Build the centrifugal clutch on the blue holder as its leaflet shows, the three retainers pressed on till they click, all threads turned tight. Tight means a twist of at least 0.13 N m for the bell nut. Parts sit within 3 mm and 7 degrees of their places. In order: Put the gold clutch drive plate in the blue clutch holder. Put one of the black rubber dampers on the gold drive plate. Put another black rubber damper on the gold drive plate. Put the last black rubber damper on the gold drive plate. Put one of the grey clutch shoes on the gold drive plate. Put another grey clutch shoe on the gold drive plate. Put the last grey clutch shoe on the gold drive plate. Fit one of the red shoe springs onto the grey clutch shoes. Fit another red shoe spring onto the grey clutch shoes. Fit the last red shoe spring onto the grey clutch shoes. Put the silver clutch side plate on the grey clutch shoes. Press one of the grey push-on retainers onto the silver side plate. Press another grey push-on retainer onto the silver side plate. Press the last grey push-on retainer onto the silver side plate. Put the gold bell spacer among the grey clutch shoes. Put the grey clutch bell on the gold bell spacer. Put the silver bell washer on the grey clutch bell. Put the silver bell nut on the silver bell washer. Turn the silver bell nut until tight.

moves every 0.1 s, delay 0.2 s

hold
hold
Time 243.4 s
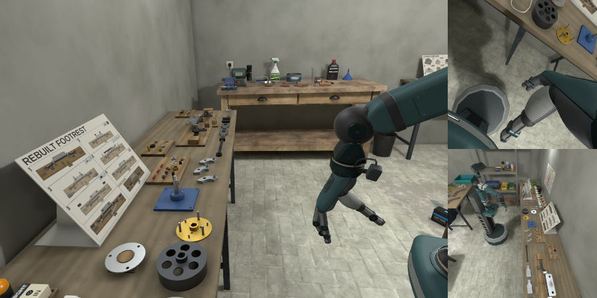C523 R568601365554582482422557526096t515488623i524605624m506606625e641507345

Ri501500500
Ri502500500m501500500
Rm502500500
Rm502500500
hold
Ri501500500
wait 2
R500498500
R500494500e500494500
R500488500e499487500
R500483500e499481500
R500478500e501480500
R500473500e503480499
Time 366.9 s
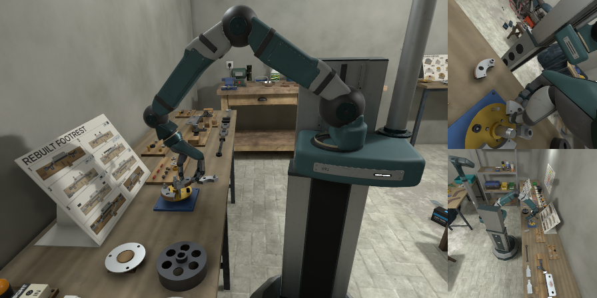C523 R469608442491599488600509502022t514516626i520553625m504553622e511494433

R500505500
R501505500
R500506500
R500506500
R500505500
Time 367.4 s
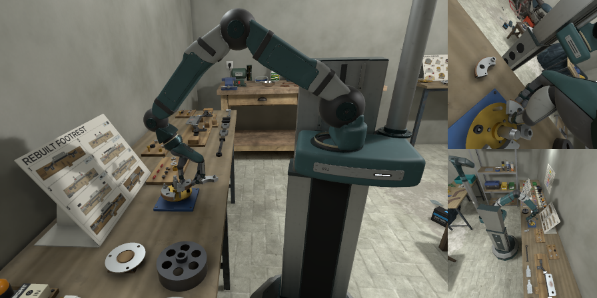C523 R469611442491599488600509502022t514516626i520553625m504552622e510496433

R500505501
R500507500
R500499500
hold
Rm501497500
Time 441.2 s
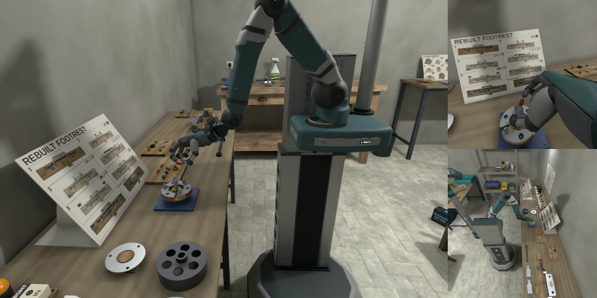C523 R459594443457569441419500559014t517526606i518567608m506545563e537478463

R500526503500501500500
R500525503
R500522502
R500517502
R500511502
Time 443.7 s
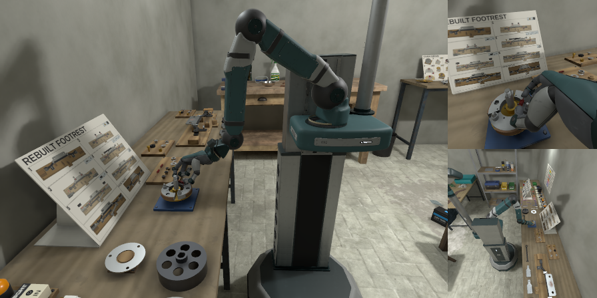C523 R459613445456568441420500560014t517526606i518567608m506545563e522493462

R501501500
hold
R500500500
hold
hold
hold
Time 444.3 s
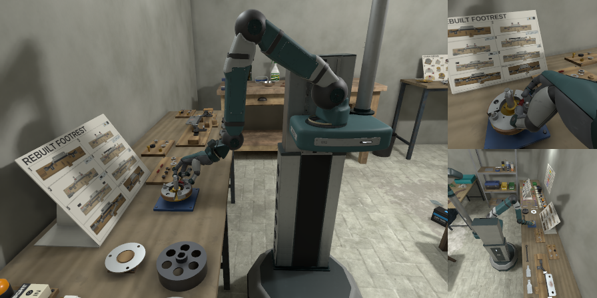C523 R459613445456568442420500560014t517526606i518567608m506545563e522493462

R500501500
hold
hold
hold
R500501500
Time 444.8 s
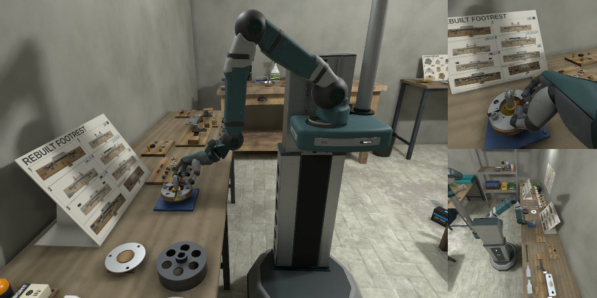C523 R459614445456568442420500560014t517526607i518567608m506545563e522493462

hold
hold
R500501499
hold
hold
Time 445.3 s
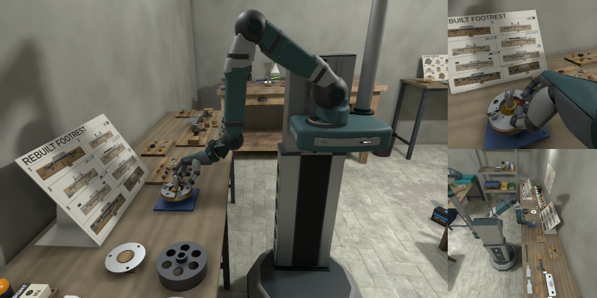C523 R459614445456568442420500560014t517526607i518567608m506545563e521493462

R500500500
R500498499
R500497499
R500496500
hold
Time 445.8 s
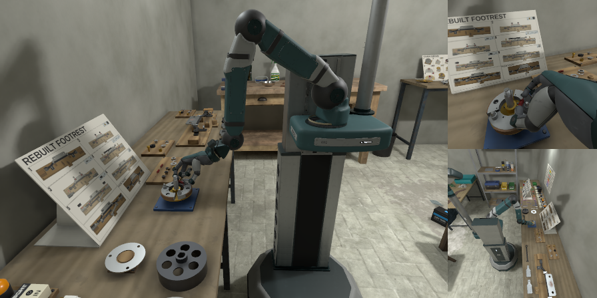C523 R459613445456568441420500560014t517526607i518567608m506545563e522493462

hold
hold
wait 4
R501499499
R503499499499500501500
R502501500
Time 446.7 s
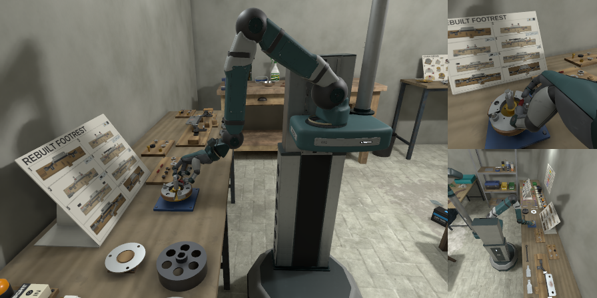C523 R459612445456568441420500560014t517526607i518567608m506545563e522492462

R501503500
hold
hold
hold
R500501500
R500502500
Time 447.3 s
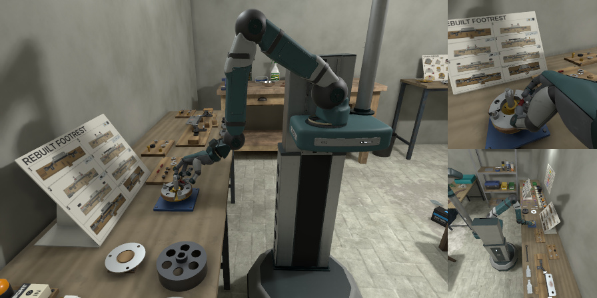C523 R460613445456568441420500560014t517526607i518567608m506545563e522493462

hold
hold
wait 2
R500501500
hold
hold
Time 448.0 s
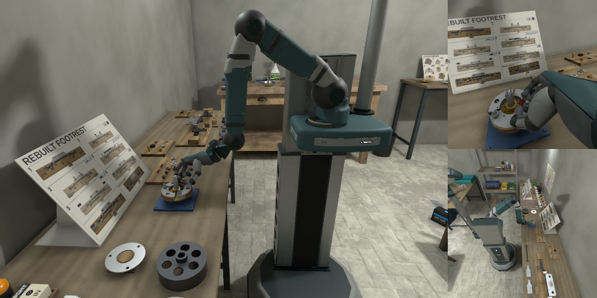C523 R460614445456568441420500560014t517526607i518567608m506545563e521494462

hold
hold
R500501501
hold
hold
hold
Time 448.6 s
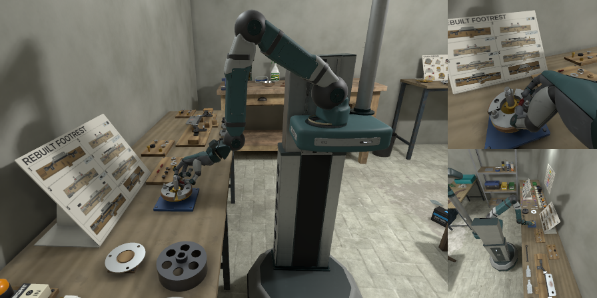C523 R460614445456568441420500560014t517526606i518567608m506545563e521494462

R500501500
R500502500
hold
hold
hold
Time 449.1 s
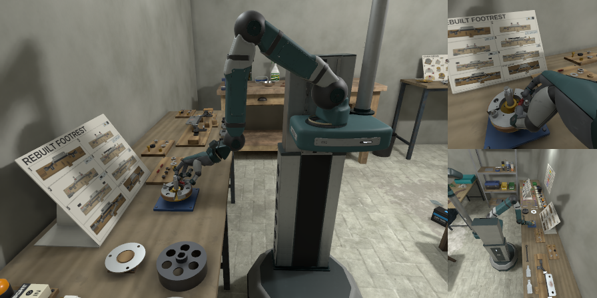C523 R460614445456568441420500560014t517526606i518567608m506545563e521494462

R500500500t499503499i500495498
Rt500501499i500498499
Rt500499500i500501500
Rt500496500i500503500
Ri500504500
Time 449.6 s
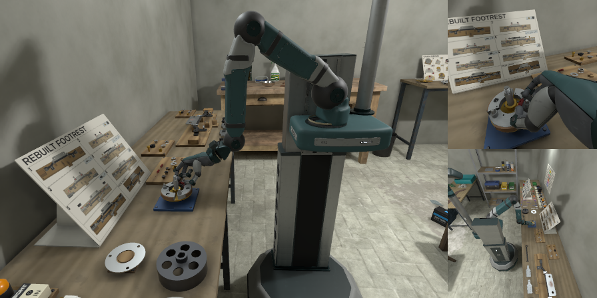C523 R460614445456568441420500560014t517526607i517567608m506545563e521494462

Rt500498500m500499503
Rm500499507
Rm500499509
hold
Rm500500505
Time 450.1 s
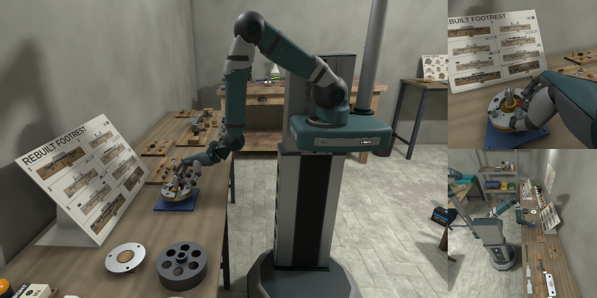C523 R460614445456568441420500560019t517523606i517571608m506543567e521494462

hold
R500499501500500500500
R501491508502500499500
R502484517505500498500
R503484531510500496500
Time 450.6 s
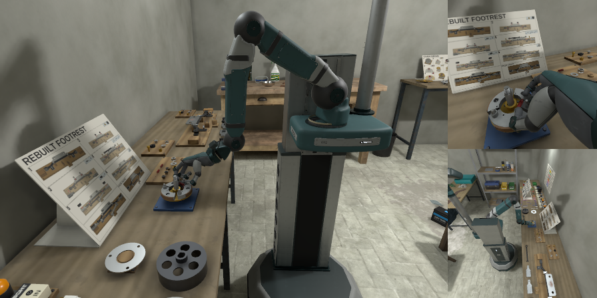C523 R460614445456568441420500560019t517523606i517571608m506543574e521494462

R503488543514500494500
R503491549515500493500
R504491551515499492500
R504491552515499491500
R504492552514499491500
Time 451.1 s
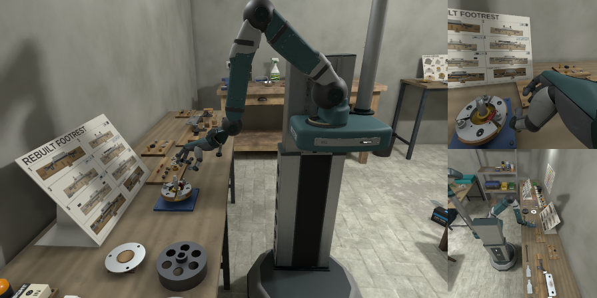C523 R461608466463583458420494560019t517523606i517571608m506543574e531482474

R503492552513498490500
R503492553512497490500
R504492553512497490500
R504493552510497490500
R503493545508497490500
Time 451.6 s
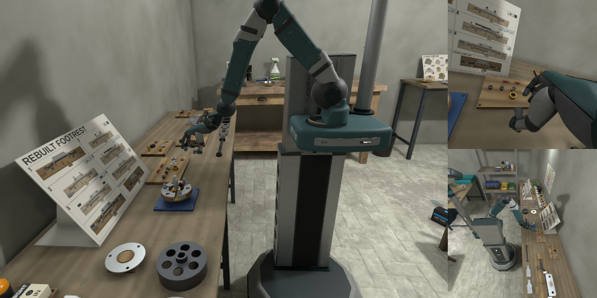C523 R463604493479595478417494555019t517523606i517571608m506543574e539477484

R503494537507497492500
R503496527505497495500
R502498518503498497500
R501499510
R501500504500500499500
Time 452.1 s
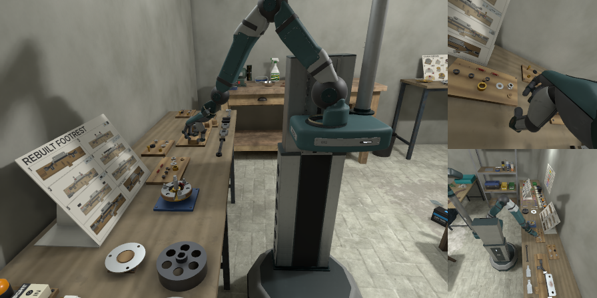C523 R465601513494599490413499550019t517523606i517571608m506543574e541477489

R501500501
R500500500500500500500
hold
R500500500 B505500499
B515500496
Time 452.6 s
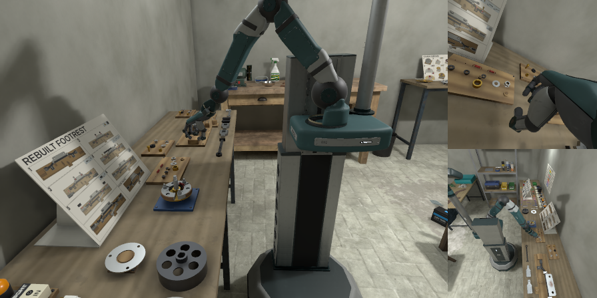C523 R465601514495599491413500549019t517523606i517571608m506543574e542477490

B526500492
B536499488
B546499485
B553499485
B559499484
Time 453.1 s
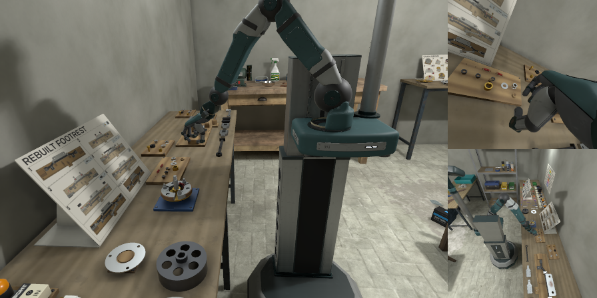C523 R465601502495599491414500552019t517523606i517571608m506543574e541477475

B564499483
B567499483
B568498482
B567498482
B565499485
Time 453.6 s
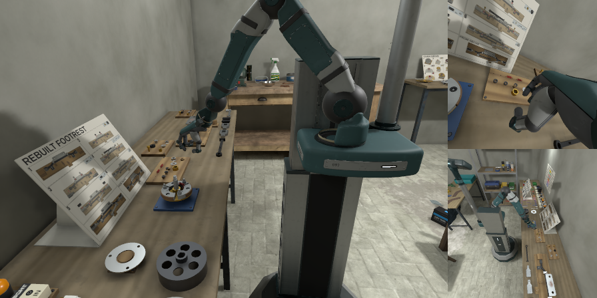C523 R463601478494599491417500556019t517523606i517571608m506543574e538477451

B560499487
B554499486
B546499489
B538499492
B528499494
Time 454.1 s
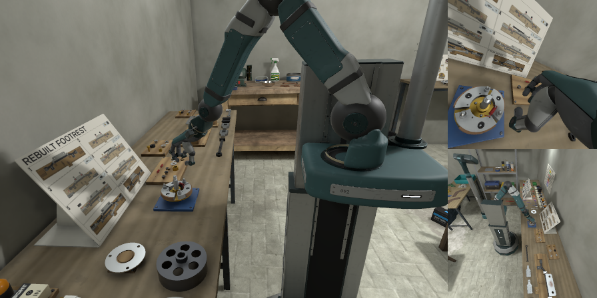C523 R460601452494599492421500561019t517523606i517571608m506543574e532477417

B517500497
hold
hold
hold
hold
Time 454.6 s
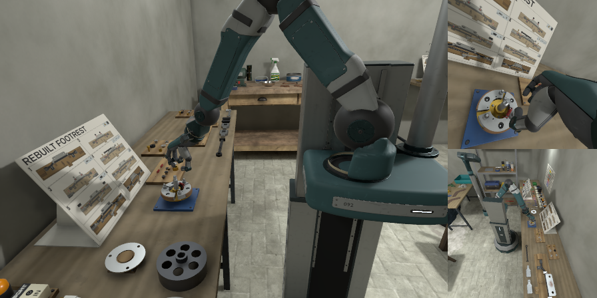C523 R459601446494599492422500562019t517523606i517571608m506543574e530477409

R500502499
R502512501
R504522503
R503521502
R502514501500500500500
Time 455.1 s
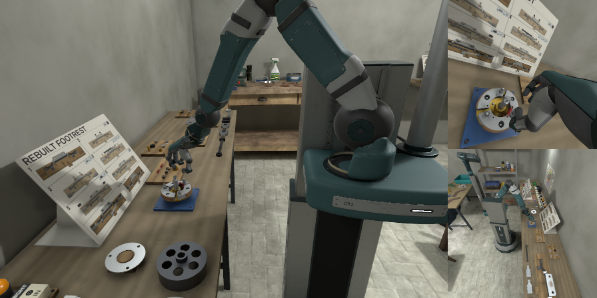C523 R460606446494599492422500562019t517523606i517571608m506543574e528479411

R502507501
hold
hold
hold
R500500500
hold
